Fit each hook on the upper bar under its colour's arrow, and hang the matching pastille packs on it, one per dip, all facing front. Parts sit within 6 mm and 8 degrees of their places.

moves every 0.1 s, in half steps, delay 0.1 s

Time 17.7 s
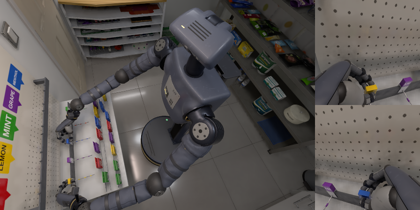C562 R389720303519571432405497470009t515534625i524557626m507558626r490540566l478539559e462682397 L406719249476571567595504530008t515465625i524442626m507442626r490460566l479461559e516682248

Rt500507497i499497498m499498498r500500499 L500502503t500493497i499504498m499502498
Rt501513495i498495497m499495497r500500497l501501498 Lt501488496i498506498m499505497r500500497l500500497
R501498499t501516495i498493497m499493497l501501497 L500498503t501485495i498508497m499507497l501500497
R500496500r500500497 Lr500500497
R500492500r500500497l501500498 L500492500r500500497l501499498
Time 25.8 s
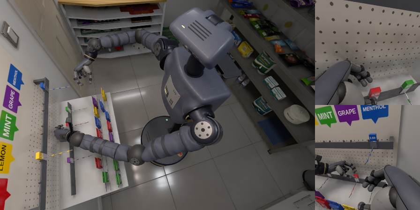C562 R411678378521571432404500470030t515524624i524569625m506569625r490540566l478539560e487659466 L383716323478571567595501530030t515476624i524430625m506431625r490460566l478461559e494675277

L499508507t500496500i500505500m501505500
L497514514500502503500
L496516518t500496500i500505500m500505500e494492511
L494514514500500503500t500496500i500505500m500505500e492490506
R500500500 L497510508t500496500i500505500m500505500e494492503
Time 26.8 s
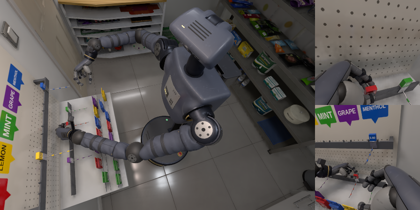C562 R411678378521571432404500470030t515524624i524569625m506569625r490540566l478539560e487659466 L381720327477570567595503530009t515466625i524443626m507442626r490460566l478461559e491673279

Lt500494498i499505498m499504498r500500499l500500499
L500498500t501489496i498508497m499507497r500500497l501500497
Lt501487495i498509497m499508497e497492492
R503502497 L500492500r500500497l501499497
R504510482 L501474499t502487496r500500497e496486476
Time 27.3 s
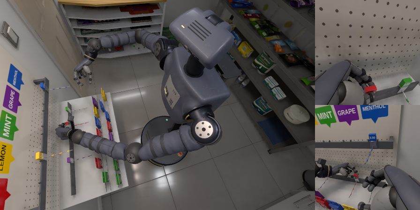C562 R411678378521571432404500470030t515524624i524569625m506569625r490540566l478539560e487659466 L381719327477571567595503530007t515465624i524444625m506443625r490460563l479460556e490671278

R506522463 L503454500r500500497l500500498e497486469
R503540441 L510440499500498500500r500500497l500500498e504490459
R500556426500498500500 L521432499499496499500
R487566425 L545426497499494499500r500499497l500499498
R475572432 L568424494499490496500
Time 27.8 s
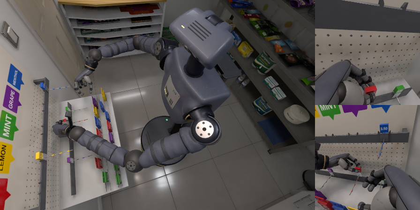C562 R410690363522570433405500469030t515524624i524569625m506569625r490540566l478539560e482670456 L386704327475571566595503533007t515466624i523444625m506444625r490460559l479460553e493670266

R469570432 L579426486499488496500
R468562428 L581428479499490496500m500506498r500499498l500499498e541516448
R470550419 L575430468500492494500e537506446
R475540409 L568428458e530490442
R482530402 L561426448501500496500m500506497r499498499e528476438
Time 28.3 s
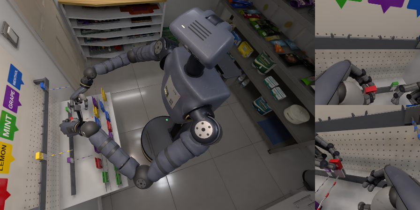C562 R403705342522570432405501469030t515524624i524569625m506569625r490540566l478539560e474681436 L406685320472573562591500541007t515466624i523444625m506444626r490459556l478458551e503672251

R487520400 L557426441501502493500
R490516400 L555430436
R490516400 L554436432501502496500
R489514398 L554444424501502496500
R490516397 L555454420501504496500
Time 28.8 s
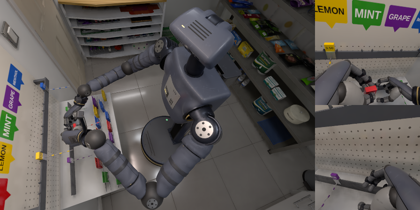C562 R399710312522570433405501469030t515524624i524569625m506569625r490540566l478539560e467685413 L422666300475573563591496541007t515466624i523444625m507444625r490457556l478458551e513664235

R490516397 L555464414e565468435
R490516400 L555472411501504499500
R489516404500502503500 L554480407501504499500
R490516408 L554488407
R492512426 L554492407503504500500
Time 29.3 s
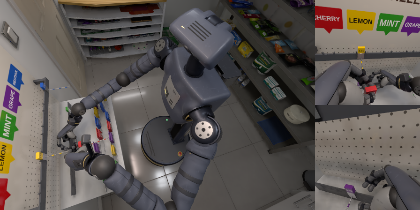C562 R397715286522570432405500469030t515524624i524569625m506569625r490540566l478539560e464683388 L437660276477573564592494539007t515466624i523444625m507444625r490457556l478458551e533657220

R494508449501502501500 L554496407503506503500
R497506477 L553498408501508504500
R500502494500502500500 L550498414500510506500
L540500432501510507500
L528502452501508507500
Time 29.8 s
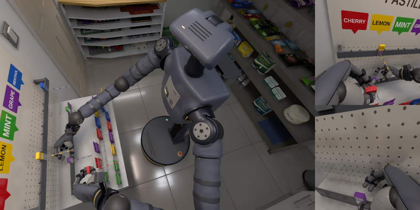C562 R396716281521571433405500470030t515524624i524569625m506569625r490540566l478539560e464680380 L449660256479571567595498532007t515466624i523444625m507444625r490457556l478458551e557649213

R499500501 L514502475
hold
hold
Lt501486495i499506498
hold
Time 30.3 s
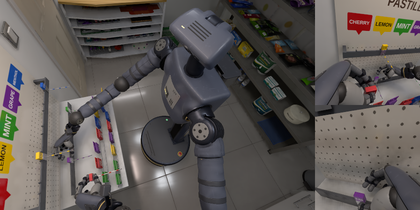C562 R396716281521571433404500470030t515524624i524569625m506569625r490540566l478539560e464680380 L450660253479571568595500530007t515466624i524444625m507444625r490457556l478458551e561648212

hold
R501508493499500501500t500505500i500495500m500495500 L483494497
R504514484 L462488493
R506518483500498503500t500505500i500495500m500495500 L436480487
R504516484t500504500i500495500m500495500 L419476484499500501500
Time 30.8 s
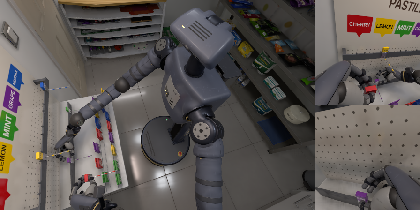C562 R397719278520571433405498470020t515529624i524564625m506564625r490540566l478539560e464680378 L441657250479570568595500530006t515465624i524444626m507443625r490457556l478458551e552651213

R503510489499500501500t500504500i500495500m500495500 L411472484e408506518
Rt500504500i500495500m500495500 L411472484
Rt500504500i500494500m500495500 L411472484501498501500
R501502501t500504500i500494500m500495500 L410478483
R501502499t500499500i500494500m500497500 L410484483
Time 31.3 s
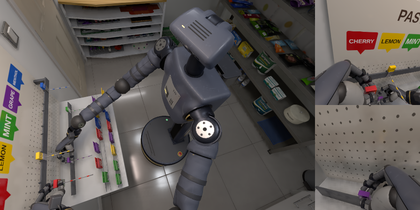C562 R397720277520571432405498470009t515534625i524557626m506558626r490540566l478539560e465680377 L419651246478570568595500530006t515465624i524444626m507443625r490457556l478458551e526651220

Rt500505498i499497498m500498498l501500499 L415492483499498501500
Rt501511496i498496497m500496497r500500497l501500497 L434498487
Rt501516495i498494497m500494497 L456500490
R503496500r500500497l501500497 L479500496
R500492500t501513496r500500497l501501497
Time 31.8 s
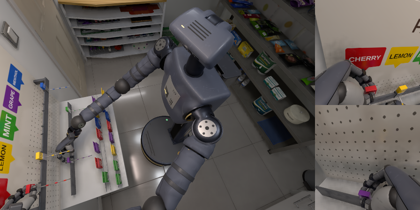C562 R397720277520571432405498470007t515535624i524557626m506557625r490540563l479539556e465680376 L404650243478570568595501531006t515465624i524444626m507443625r490457556l478458551e512647227

R500474500
R501452501r500500497l500500498
R506432508r500501497l500500498
R513420518e486498537
R525416534
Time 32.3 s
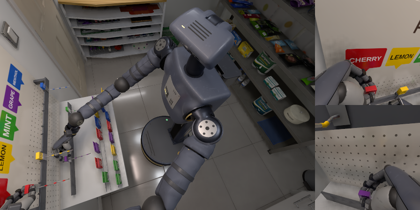C562 R398706278520571432405498470007t515535624i524557626m506557625r490541559l479540553e463680381 L404650243477570568595501531006t515465624i524444626m507443625r490457556l478458551e512647227

R537416551r500501498l500501498
R539418562500500497500
R535420569
R517424576m499493497r499501499l500501499
R496424578500498497500
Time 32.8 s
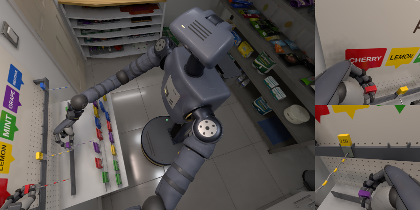C562 R406683297519571432404498471007t515535624i524557626m506557625r490542556l478541551e462681399 L404650243477570568595501531006t515465624i524444626m507443625r490457556l478458551e512647227

R476422575
R463422571
R456422566
R450422564
R445424561
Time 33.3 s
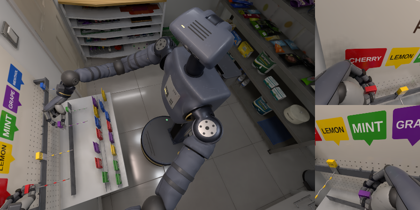C562 R397665314521571432405499470007t515535624i524557626m506557625r490542556l478542551e455671408 L404650243477570568595501531006t515465624i524444626m507443625r490457556l478458551e512647227

R440428559
R432440559501500499500
R428454558
R438474545
R453488530
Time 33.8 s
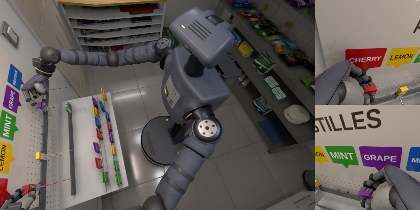C562 R380651328522571433405500470007t515535624i524557626m506557625r490542556l478542551e448658410 L404650243477570567595501531006t515465624i524444626m507443625r490457556l478458551e512647227

R476496516
R493498504
hold
hold
R500508500499502501500 L501506501499496501500
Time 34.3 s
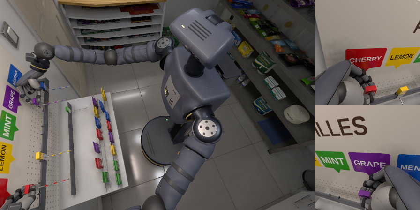C562 R376651330521571433405500470007t515535624i524557626m506557625r490542556l478542551e448657409 L404650243477570567595501531006t515465624i524444626m507443625r490457556l478458551e512647227

R500518500500504503500 L501514501497494503500
R500528500 L503524500
R501532499 L501530499
R500534500 L500534500
R500528500 L499532501
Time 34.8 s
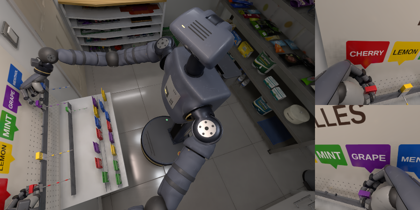C562 R376658330519571432404499472007t515535624i524557626m506557625r490542556l478542551e450661410 L404658243475571566594502534006t515465624i524444626m507443625r490457556l478458551e514651227

R501524501 L500526503
R501516501 L501518501
L501508499
hold
R500502500 L500500500
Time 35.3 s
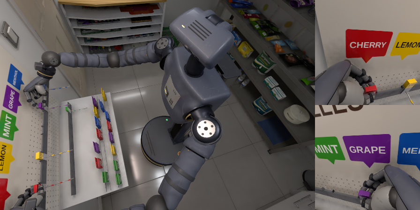C562 R376661330519571432404499472007t515535624i524557626m506557625r490542556l478542551e451663411 L404661243475571566594503534006t515465624i524444626m507443625r490457556l478458551e515653227

hold
Rt501509498i499494498m500495498r500501500 Lt502490497i499505498m499505497
R500504500t500503499i500498499m500498499 L500502500t501497499i500502499m500502499
Rt500499500i500501500m500501500r500499500 Lt500501500i500499500m500499500
R500506500t500498500i500503500m500502500r500499500 L500504500t500502500i500498500m500498500
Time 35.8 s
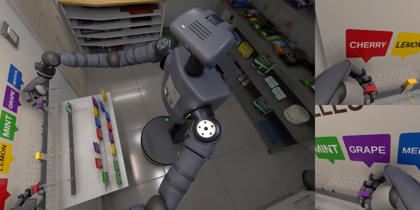C562 R376661330519571432404499472009t515534624i524558625m506558625r490542556l478542551e451663411 L404661243475571566594503534009t515466624i524443626m507443625r490457556l478458551e515653227

Rt500497500i500504500m500503500 Lt500503500i500497500m500497500
Rt500496500i500504500m500504500 Lt500504500i500496500m500496500
R501496501t500491500i500510500m500510500r500500503l500499503 L501498499t500511500i500487500m500487500r500502504l500502504
R501494504t500493500m500509500r500499503 L503494497t500519500i500480500m500481500r500501504l500501503
R501490510r500499507l501498506e499494513 L507490493t500518500i500480500m500480500r500502507l501502506
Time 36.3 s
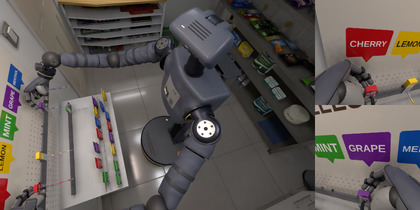C562 R376661331519571432404499472029t515525624i524569625m506568625r490541559l478541553e451663411 L404661243475571566594502534042t515482624i524425626m507425626r490459559l478460554e515653227

R503480523l501499503 L514480486m500488500l501500503
R504468538 L523470477m500493500r500500504l500500503e518484482
R507460561r500500502l500500502 L527468479494504503500r500500502l500500502
R510458583501500501500r500500502 L530474487487508507500m500499500r500500502
R514472599r500500502 L530480501479512513500
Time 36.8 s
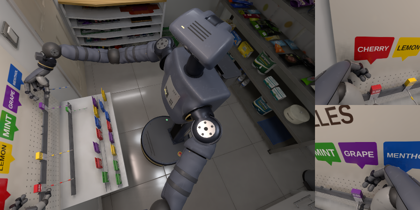C562 R378653346518572433404498472031t515524624i524570625m506570625r490540565l478539558e451660420 L410655239474574562595508530059t515490624i524417626m507416625r490460565l478460558e520651223

R520492605501498501500l500500502 L528488511472516514500r500500501l501500501
R524522600501498499500 L525494517470518515500m500501500
R525546593500498497500l501500501 L523500520472518514500r500500501
R524570578499498496500 L523502520472518514500l500501501
R518584561499498496500 L523504523470520515500
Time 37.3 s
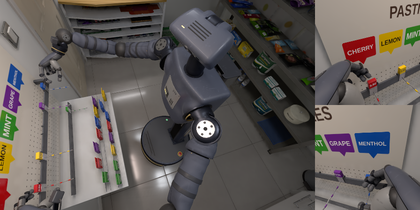C562 R384663370520571433404500471031t515524624i524570625m506570625r490540566l479539559e462665438 L417654243472585545596527509058t515490624i524417626m507417626r490460566l479461560e526652220

R506598531499498499500 L523508528470520515500
R492606506499500501500 L523510531470518515500
R479608484 L525514534472518514500
R473604473 L527518541472518514500
R469602466 L530522547472518514500
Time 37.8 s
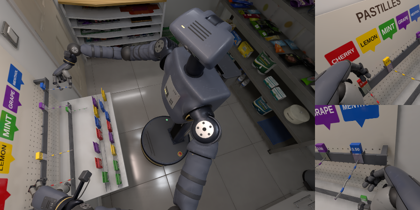C562 R381688370520571432404499471031t515524624i524570625m506570625r490540566l479539559e467675435 L423657250467590527592538487058t515490624i524417626m507417626r490460566l478461560e533654218

R468600462 L531524554472518514500
R466596460 L534528559472520514500
R468590462500502500500 L535534564470520515500
R475572469 L538538569470518515500
R482550479 L539540576470518513500
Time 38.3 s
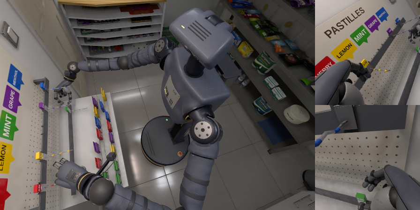C562 R373713360521570432404500471031t515524624i524570625m506570625r490540566l479539559e463679419 L431666266457590509581543460058t515490624i524417626m507417626r490460566l478461560e539657218

R490524490 L541544581470518513500
R497508497 L541548584472520514500
L538548584472520514500
L535548584472518514500
R500498500501500499500 L532550581470518513500
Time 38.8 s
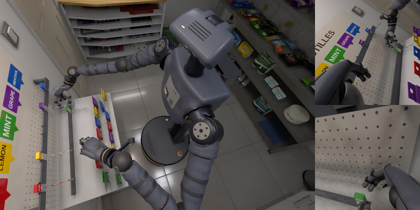C562 R371716359520571432404499471031t515524624i524570625m506570625r490540566l479539559e462679417 L441678287446584493567538436058t515490624i524417626m507417626r490460566l478461560e540666222

L531550579470520513500
L528550579470520513500
L527552578470518515500
L524552575470518515500
R500500500 L522552574470518513500
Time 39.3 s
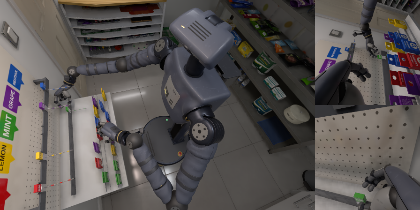C562 R371716359521571432404500471031t515524624i524570625m506570625r490540566l479539559e462678417 L449693309432571481548523416058t515490624i524417626m507417626r490460566l478461560e536679232

L521552572470518513500e483536542
L520552571472518514500
L518548567472518514500
L517544562473516513500
L513538552479514510500
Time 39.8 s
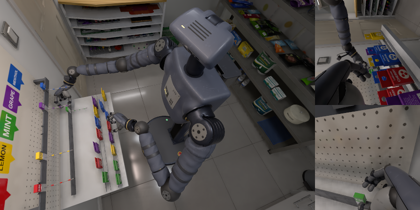C562 R371716359521571432404500471031t515524624i524570625m506570625r490540566l479539559e462678416 L453705327421556476533505406058t515490624i524417626m507417626r490460566l478461560e532689244

L508530540484512507500
L506516523490506504500
hold
hold
hold
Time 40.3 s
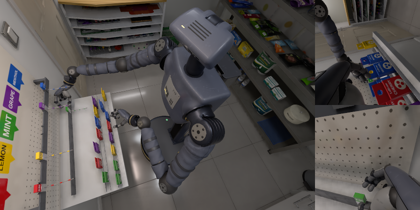C562 R371716359521571432404500471031t515524624i524570625m506570625r490540566l479539559e462678416 L454708331419553475529500404058t515490624i524417626m507417626r490460566l478461560e531691248

R504508493499500501500t500505500i499495500m501495500 L487518496
R506516486499498504500 L476538493
R506518483499498504500i500494500m500495500 L470550490
R506516486499498504500t500504500i500495500m500495500 L470548490
R504510490t500504500i500495500m500495500 L475540491
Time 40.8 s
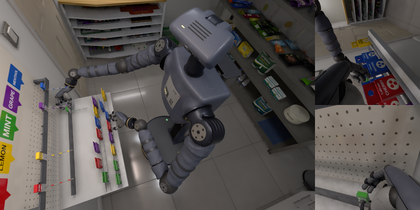C562 R373720355519571432405497470017t515530624i524562626m506562625r490540566l479539559e463680415 L447718329419553475529500404058t515490624i524417626m507417626r490460566l478461560e532692249

R501504496i500494500m500495500 L480530494
Rt500504500i500494500m500495500 L489516497
R501502499t500504500i500494500m500495500
Rt500504500i500499499m500494499
R503504497t500503499i499497499m500498499 Lm500499500
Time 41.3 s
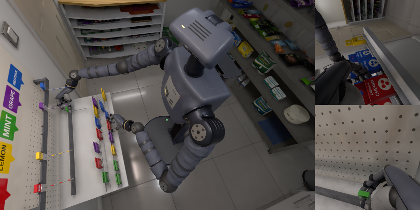C562 R372720355519571432405497470009t515534625i524557626m507557626r490540566l479539559e463680414 L445721329419553475529500404058t515490624i524417626m506417625r490460566l478461560e532692249

R503502497t501508497i499494497m499496497r500500498l500500498
Rt501513495i498491497m499494496r500500497
R501498499m499493497r500500497l501500497
R501492501r500500497
R501476501r500500497l501500498
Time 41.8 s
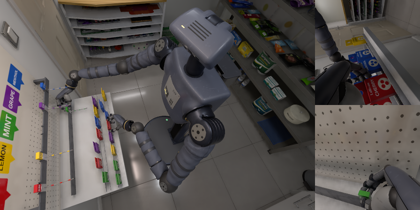C562 R373720355519571432405497470007t515535624i524557626m506557625r490540562l479539556e463680414 L445721329419553475529500404058t515490624i524417626m506416625r490460566l478461560e532692249

R501458501r500500497l500500498
R507442501r500500497l500500498
R514434506e504490538
R533426510500500497500t502513496r500501497l500501498e514494554
R554426517501500496500
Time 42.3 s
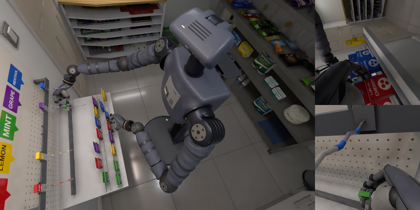C562 R376704356519571432405497470007t515534624i523556625m506556625r490540559l479540553e465679423 L445721329419553475529500404058t515490624i524417626m506416625r490460566l478461560e532692249

R575438519501500496500
R586452519r500501499l500501499
R593468517500498497500
R596478517
R596486517r499501499l500501499 Lm501500500
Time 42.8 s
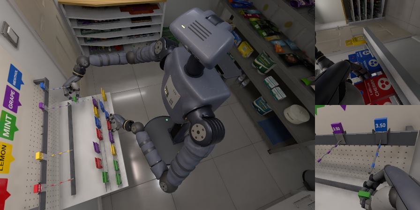C562 R399693361521571433405500470007t515534624i523556625m506556625r490542557l478541552e478681441 L445721329419553475529500404058t515490624i524417626m506416625r490460566l478461560e532692249

R590490517
R574494514 Lm501500499
R549496510
R524498504
hold
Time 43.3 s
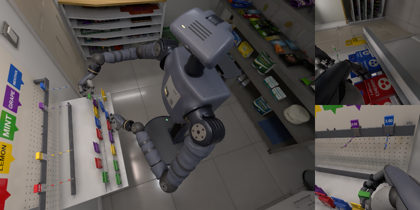C562 R415691364521571433405500470007t515534624i523556625m506556625r490542556l478542551e489680452 L445721329419553475529500404058t515490624i524417626m507417624r490460566l478461560e532692249

Lm500500501
hold
R500498497 Lt500495501i500504500m500503501
R501482487 Lt500494500i500505500m500505500
R501464473 L499502499t500495500i500505500m500505500
